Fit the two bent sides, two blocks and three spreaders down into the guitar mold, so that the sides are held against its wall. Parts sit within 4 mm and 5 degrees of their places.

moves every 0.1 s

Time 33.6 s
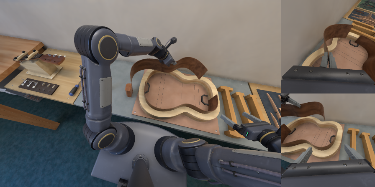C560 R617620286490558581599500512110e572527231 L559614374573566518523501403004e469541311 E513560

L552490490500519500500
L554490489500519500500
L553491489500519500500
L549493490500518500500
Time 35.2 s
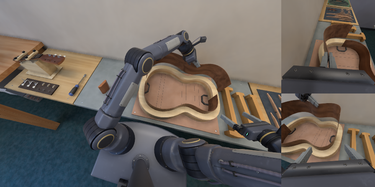C560 R617620286490557581599500512110e571527231 L594614368573567484479500402004e496565322 E513560

L497506501
L498514501
L499520499
L498521498
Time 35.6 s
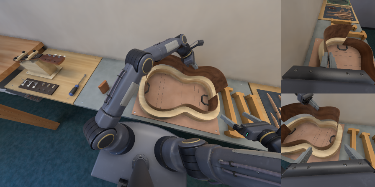C560 R617620286490558581599500512110e571527231 L594621368573567483478500403004e496567323 E513560

L498517496
L497511495
L498506495
L498505496
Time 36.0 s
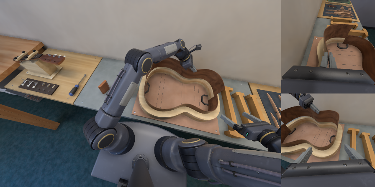C560 R617620286490557581599500512110e571527231 L593626367573567483478500403004e495567324 E513560

L498506497
L498507498
L498508498
L499507498
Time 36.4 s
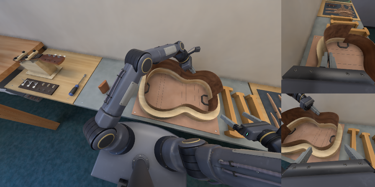C560 R617620286490558581599500512110e571527231 L593628367573567483478500403004e495568324 E513560

L500505498
L501502498
L501501498
L501500498
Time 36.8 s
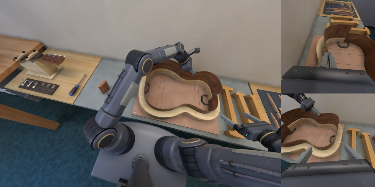C560 R617620286490557581599500512110e571527231 L594630366573567483478500403004e496569324 E513560

L500501498499500499500
L500502498
L499503499499500498500
L499504499500500498500
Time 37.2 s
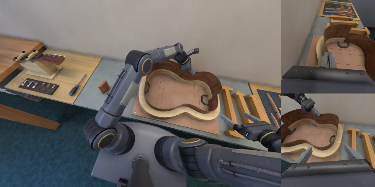C560 R617620286490557581599500512110e572527231 L593631367573565482477499403004e496570325 E513560

L498507499
L498508500500500499500
L498506500
hold
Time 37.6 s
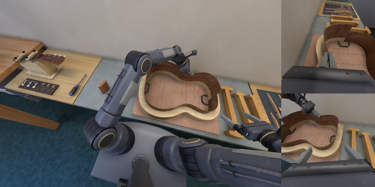C560 R617620286490558581599500512110e572527231 L593634367574564482477499403004e495571326 E513560

hold
L499498499
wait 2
L499506499500499500500
L498513500
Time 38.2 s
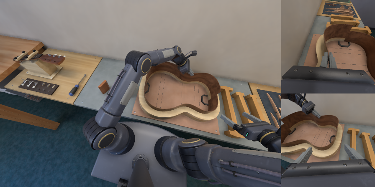C560 R617620286490557581599500512110e571527231 L593636367574565483478499403004e495571327 E513560

L498518500
L499517501
L499514501
L498510501
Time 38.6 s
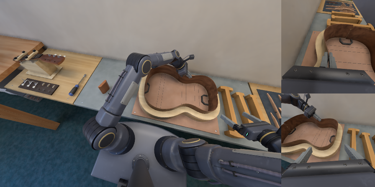C560 R617620286490558581599500512110e571527231 L593642367574565482478499403004e495575328 E513560

L498505501
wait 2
L499499500
L499499500501500500540
L499499500501500500540
L499499500501499500540
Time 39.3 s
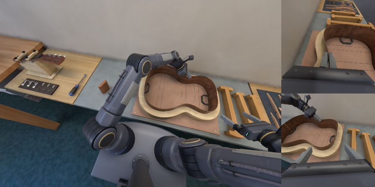C560 R617620286490557581599500512110e571527231 L593644367574565482477499403004e496576329 E513560

L499499500500499500540
L499499499500500500540
L499499499500500500540
L498499499500500500540
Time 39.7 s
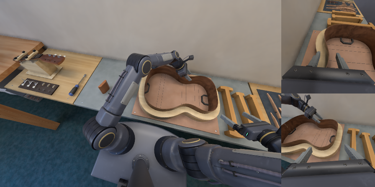C560 R617620286490557581599500512110e571527231 L593644368574565483478499402053e496576329 E513560

L498499499500500500540
L499499499500500500536
hold
hold
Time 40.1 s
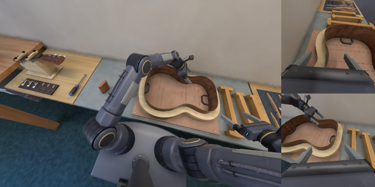C560 R617620286490557581599500512110e571527231 L593644368574565483478499402109e496576329 E513560

hold
L498497499
L498487499
L496475499501500500500
L480471497502501502500
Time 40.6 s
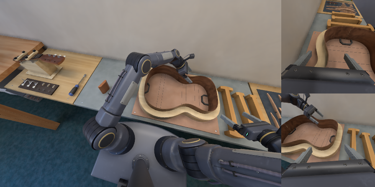C560 R617620286490558581599500512110e571527231 L593641368574565483478499402110e495573328 E513560

L461474495502503505500
L447484495503503507500
L442492494503503508500
L441498493503504509500
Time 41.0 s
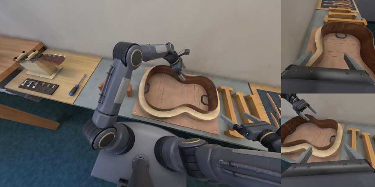C560 R617620286490557581599500512110e572527231 L574632366568571483475501403110e484559324 E513560

L440500493504504509500
L441501494504504509500
L440501494503504508500
L438501494503504509500
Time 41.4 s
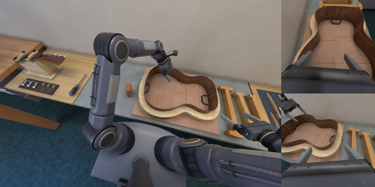C560 R617620286490557581599500512110e572527231 L550632363558580484470503405110e472549319 E513560

L439501493503503509500
L441501493504503509500
L440501494504504508500
L440501494503504508500
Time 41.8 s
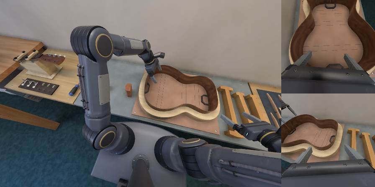C560 R617620286490557581599500512110e572527231 L529633361549586486466504406110e461541313 E513560

L440501494503503509500
L440500494503503509500
L441500494504504509500
L441500495504504508500
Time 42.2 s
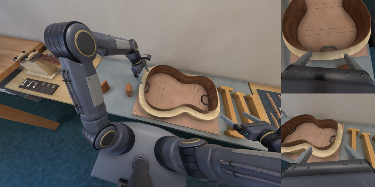C560 R617620286490557581599500512110e572527231 L502633358537592488460504408110e452536306 E513560

L441501494503503508500
L440501494503503509500
L441500494503503509500
L441500494504503509500
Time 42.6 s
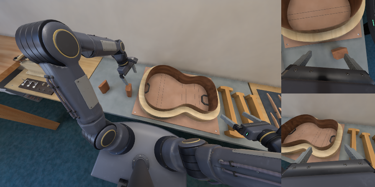C560 R617620287490558581599500512110e572527231 L478634356525596491456503410110e444533299 E513560

L440500494504504509500
L441500494503504508500
L440500494503503508500
L440500494504503509500
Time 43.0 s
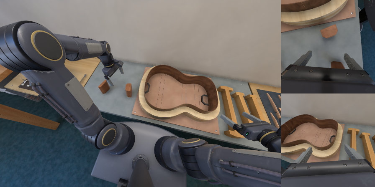C560 R617620287490558581599500512110e572527231 L457634354515599494451503413110e437532293 E513560

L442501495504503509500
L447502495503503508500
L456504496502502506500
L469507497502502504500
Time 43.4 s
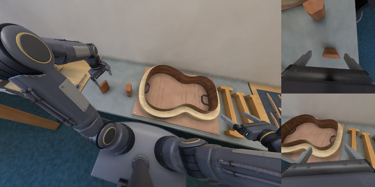C560 R617620287490557581599500512110e572527232 L433635352503600499447501415110e433531289 E513560

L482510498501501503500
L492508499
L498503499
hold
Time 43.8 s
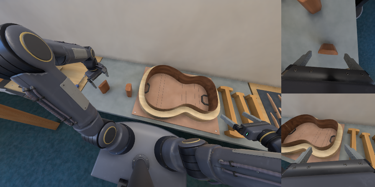C560 R617620287490558581599500512110e572527231 L428638352500600500446500416110e433532290 E513560

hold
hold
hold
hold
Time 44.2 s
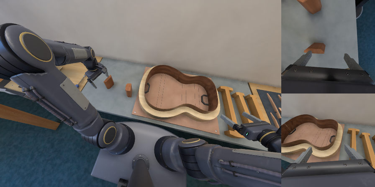C560 R617620287490558581599500512110e572527231 L428638352500600500446500416110e433532290 E513560

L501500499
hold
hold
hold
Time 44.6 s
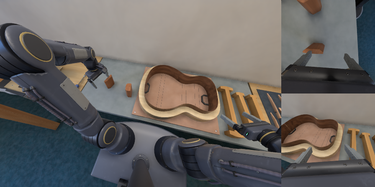C560 R617620287490558581599500512110e572527231 L428638352500600500447500416110e433532290 E513560

L506499509
L512499519
L517500524501499500500
L516500522
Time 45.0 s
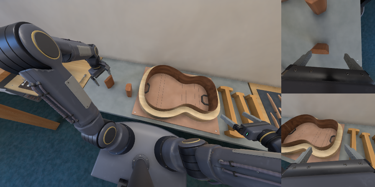C560 R617620287490558581599500512110e572527231 L432638358500600500447500415110e436533295 E513560

L513500519
L509501514
L505509507
L502517502
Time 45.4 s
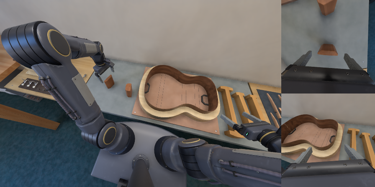C560 R617620287490558581599500512110e572527231 L436639364500600501447501415110e439535300 E513560

L499522499
L499521499
L500518499
L500514499
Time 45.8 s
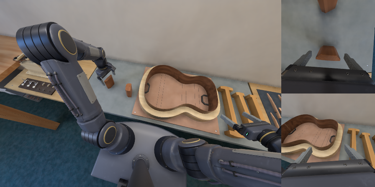C560 R617620287490558581599500512110e572527231 L436648364500600501447501415110e440537305 E513560

L500507499500500500500
L499502499
hold
hold
L500499499500500500460
